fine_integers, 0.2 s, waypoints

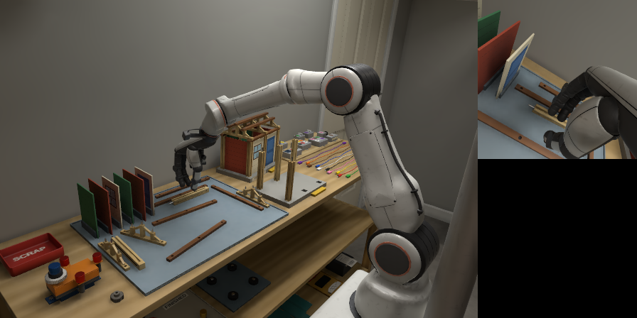R 746 19 95, -5 4 -100, 100 -8 -5, 28, tips 21 42 176, 33 91 178, 9 91 178, -14 57 94, -31 55 84. Base. Camera -113 726 616, 63 -69 -36, -73 -68 4
74643,1937,9452,-22634,-20874,149,2769,2089,4191,17640,3346,9074,17782,866,9105,17792,-1408,5686,9385,-3073,5537,8422,0,0,0

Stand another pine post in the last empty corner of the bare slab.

78914,2631,6052,-22382,-22008,4,2778,2101,4178,17643,3344,9048,17781,864,9107,17788,-1411,5692,9403,-3006,5587,8390,-6,22,-3
